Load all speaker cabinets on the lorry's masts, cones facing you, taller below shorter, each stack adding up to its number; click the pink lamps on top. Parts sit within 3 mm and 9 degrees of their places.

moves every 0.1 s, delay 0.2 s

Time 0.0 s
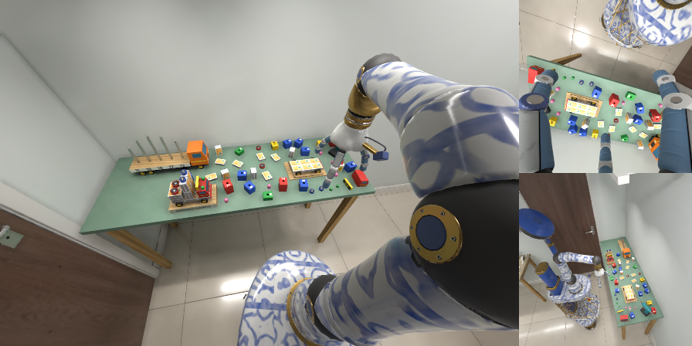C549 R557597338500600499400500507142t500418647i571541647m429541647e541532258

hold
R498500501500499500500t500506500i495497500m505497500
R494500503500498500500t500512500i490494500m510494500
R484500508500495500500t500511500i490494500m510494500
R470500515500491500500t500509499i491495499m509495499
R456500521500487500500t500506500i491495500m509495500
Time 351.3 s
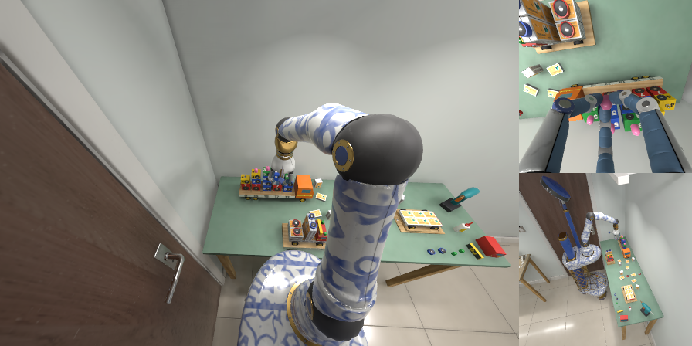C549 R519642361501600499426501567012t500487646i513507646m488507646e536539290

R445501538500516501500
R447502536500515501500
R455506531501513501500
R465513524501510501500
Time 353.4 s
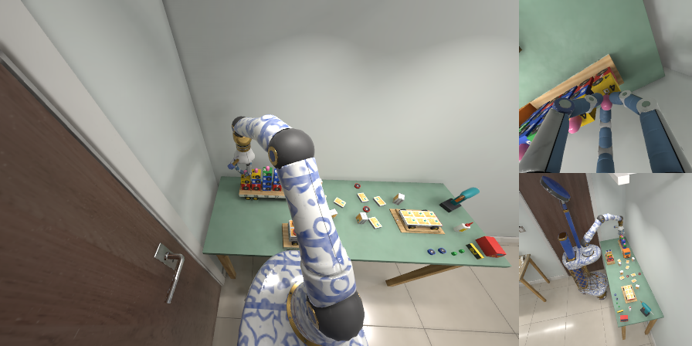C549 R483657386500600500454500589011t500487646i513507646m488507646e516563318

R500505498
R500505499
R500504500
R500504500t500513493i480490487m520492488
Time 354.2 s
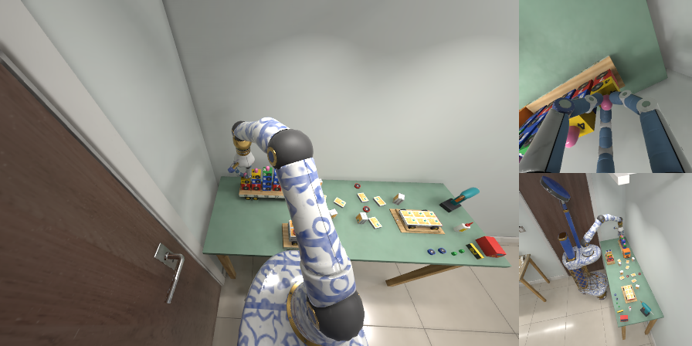C549 R483661385500600501454499589011t500488646i513507646m488507646e516564318

hold
hold
Rt500506497i489495495m510495495
Rt500499500i499500500m501500500
Ri501500500m499500500
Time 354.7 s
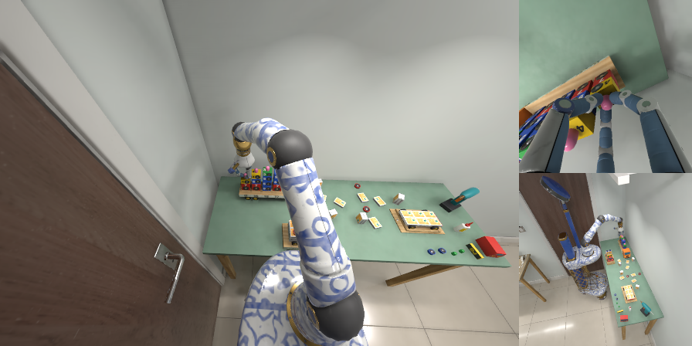C549 R483662385500600501454499589012t500488646i513508646m488507646e515564318

Rt500499500i501501500m499501500
Rt500498499i501501499m499501499
R500499500t500497499i502501499m498501499
Rt500497500i503501499m497502499
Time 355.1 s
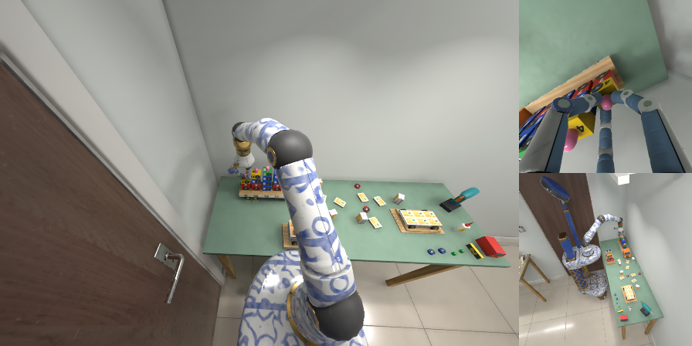C549 R483662385500600500454499589016t500486646i516509647m486509646e515564318

Rt500497501i502501500m498501500
Rt500497501m498501501
Ri500500501
R500498500t500498501m498500501
R500495500
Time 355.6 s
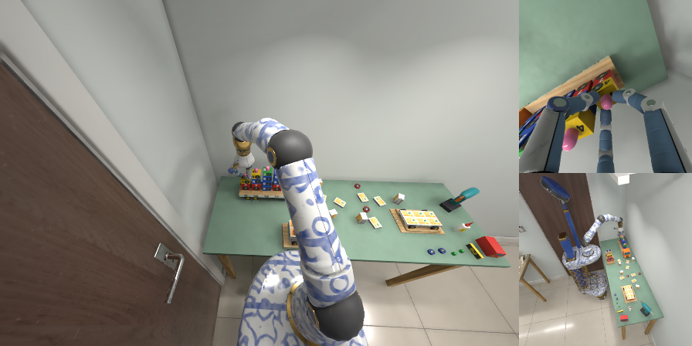C549 R483661385500600500454499589023t500481646i518510646m483510646e515564318

R500490500m499500500
R499486500t500503500i498499500m502499500
R499487500t500505500i496498500m504498500
R500491500t500505500i496498500m504498500
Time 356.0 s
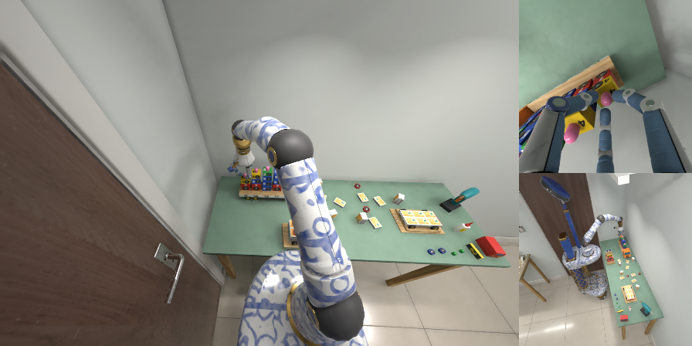C549 R483659385500600500454499589025t500480647i518510646m482510647e516564318

Rt500505500i496498500m504498500
R500499500t500502500
Rt500504498i495497498m505497498
Rt500502500i498499500m502499500
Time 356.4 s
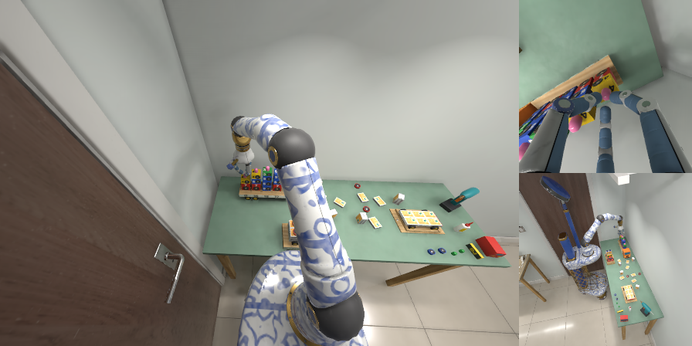C549 R483655385500600501454499589014t500486647i514508647m486508647e516562317

Rt500504500i496498500m504498500
Rt500503501
Rt500504500i496498500m504498500
Rt500505500i496498500m504498500
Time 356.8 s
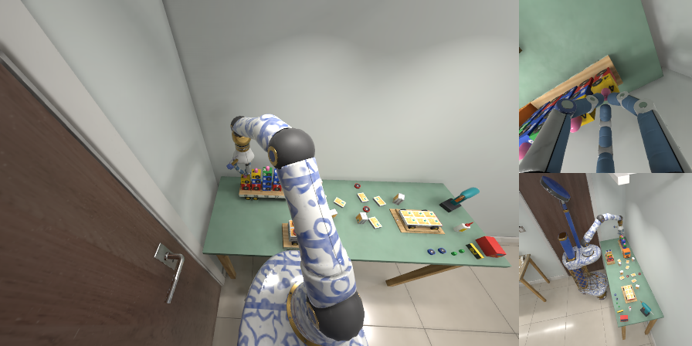C549 R483656385500600500454499589006t500490646i510506646m490506646e516562317

Rt500505500i496498500m504497500
Rt500502500i497498500m503498500
Rt500505498i494496497m506496497
Rt500506497
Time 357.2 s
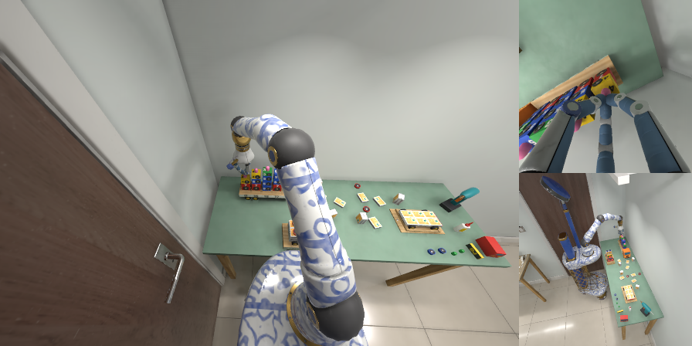C549 R483656385500600500454499589000t500493648i507505648m493505648e516562317

hold
Rm506496497
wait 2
R500502500499501499500
R501504500
R500505500500500500500
R500505500
R500505500t500507497i493496496m507495496
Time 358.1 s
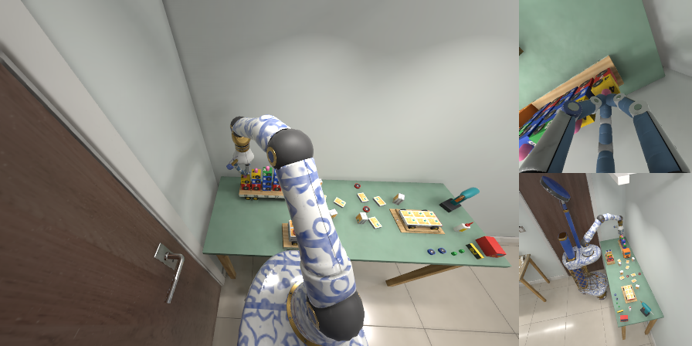C549 R483657385501600500455501589000t500493647i507504647m494504647e515563317

R500500500t500508496i491495495m509495495
hold
hold
Rm508495495
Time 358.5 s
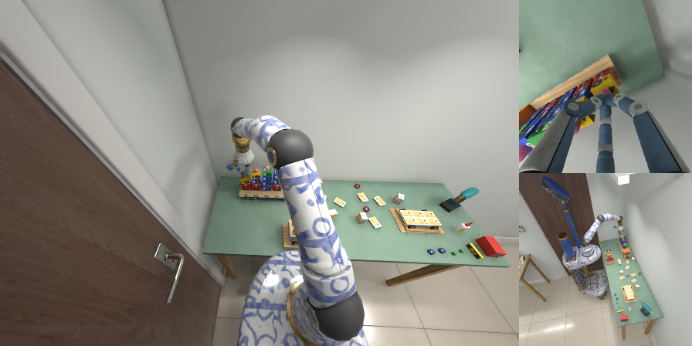C549 R483657385500600500455500589000t500494647i507504647m494504647e515563318

hold
hold
R500503500
R500505500
R501507500t500507496
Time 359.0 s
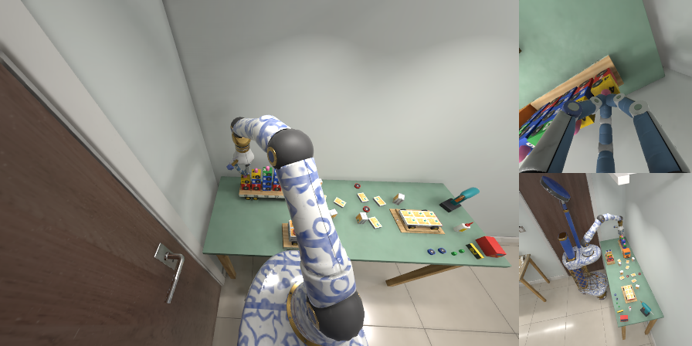C549 R483657385500600500455500589000t500494647i506504647m494504647e516563317

R501509500
R501511499
R501512499
R501513499
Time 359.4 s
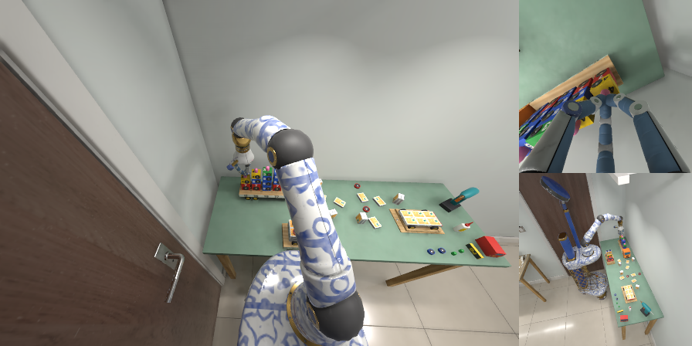C549 R483657386500600501455499589000t500494647i506504647m494504647e515564318

R501515499
hold
R501514499
R501510499
R501506499
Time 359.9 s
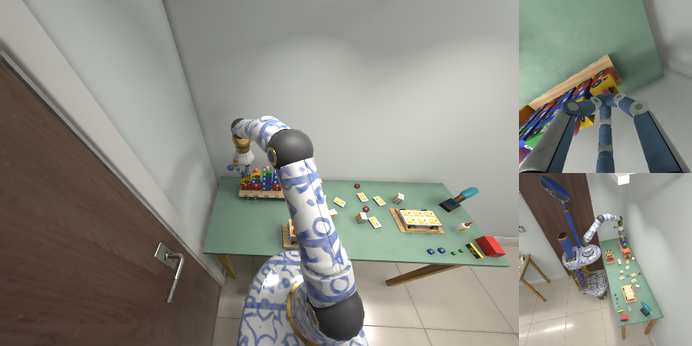C549 R482658386500600501455499589000t500494647i506504646m493504646e515564318

R501501499
R501496500
R500492500
R500491500m509494495
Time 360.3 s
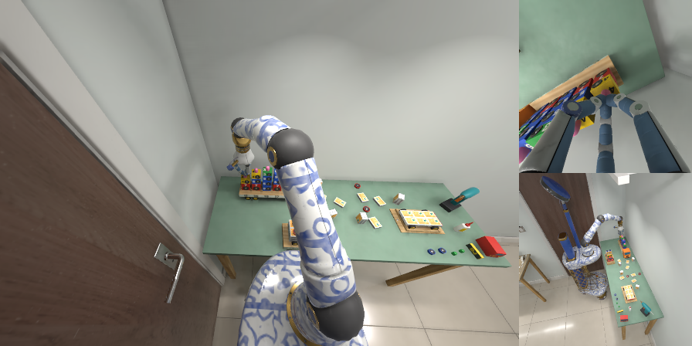C549 R483657385500600500455500589000t500494647i506504647m494504647e516563317

R500494500t500508496i490494494m510494494
R500498500t500509495i489493493m511493493
Rt500510495i488493493m512493493
hold
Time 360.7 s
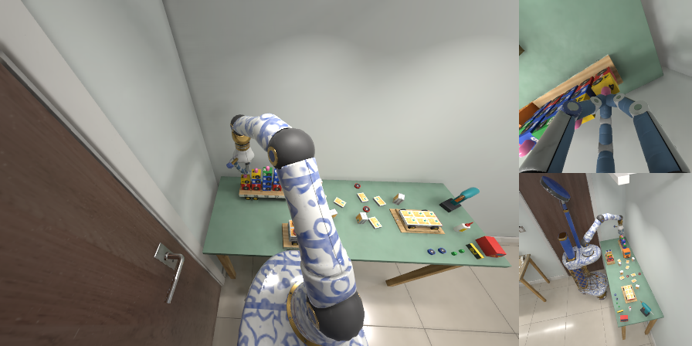C549 R483654385500600500455500589000t500494647i506504647m494504647e516562317

R500499500
R500496500t500505498i495496497m505496497
R500490500
R500476499t500504498i495497497m505497497
R501461496i495498497m505497497
R503452484t500495499i504502499m497502499
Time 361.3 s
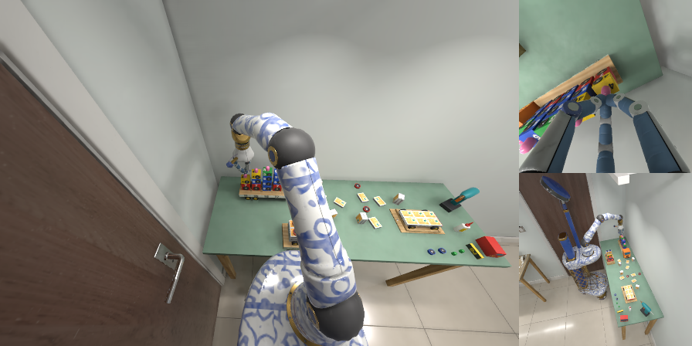C549 R483652385500600500455500589000t500493647i506504647m494504647e516562316

R505450472t500477501i519511501m482511501
R507460460t500467500i528516500m472516500
R508474455t500472499i525514500m475514500
R506488465t500486499i515508499
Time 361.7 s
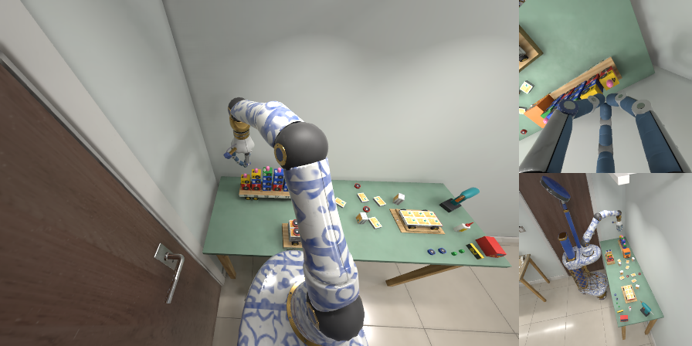C549 R484634379500600501455499589010t500486647i511507647m489507647e519553308

R503496479
R501500492t500499500
hold
hold
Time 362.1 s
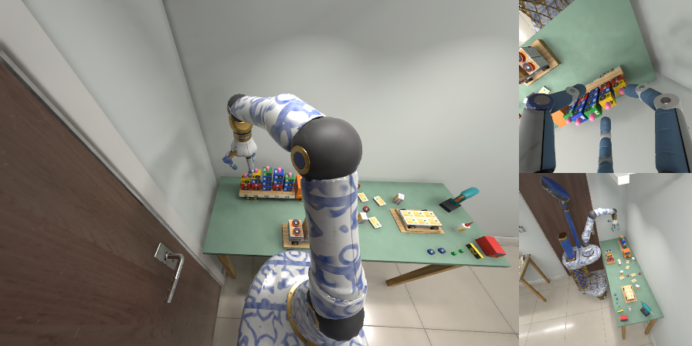C549 R486627365500600501455499589065t500459647i535520647m465520647e523543295

hold
hold
hold
hold
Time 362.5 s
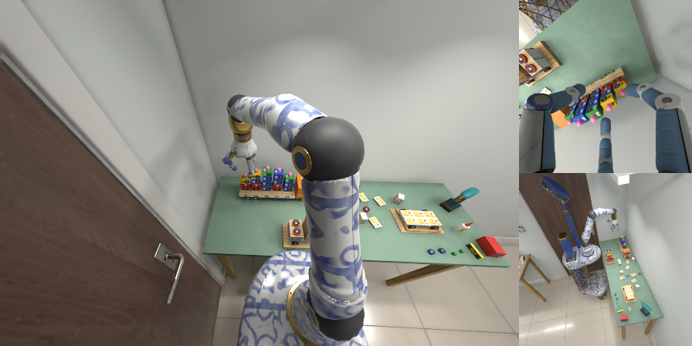C549 R486627364500600500455500589066t500459647i536521647m464521647e523543295

hold
hold
hold
hold
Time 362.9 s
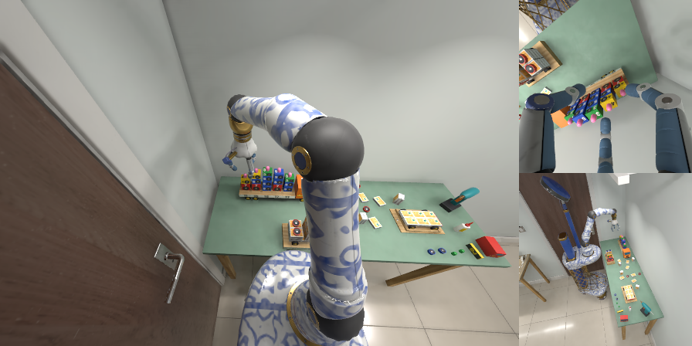C549 R486627364500600500455500589066t500459647i536521647m464521647e523543295

done
